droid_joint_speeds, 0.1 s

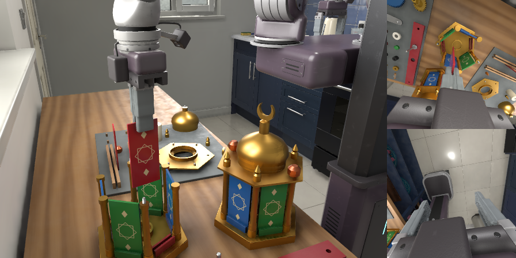R joints 13 0 24 122 0 34 -13, 328 -248 328, 0 0 -100, 0 -100 0, 94. L joints 114 28 25 86 1 41 -14, -115 580 269, 1 1 -100, 98 18 1, 3. Torso joints 862. Base. Camera -602 691 464, 85 -36 -39, -39 -92 0

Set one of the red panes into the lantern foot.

[0.01, -0.01, 0.00, 0.01, 0.00, 0.00, -0.01, 0.00, 0.06, 0.53, 0.16, -0.26, 0.10, -0.36, 0.54, 1.00, 0.000, 0.000, 0.000, 0.00]
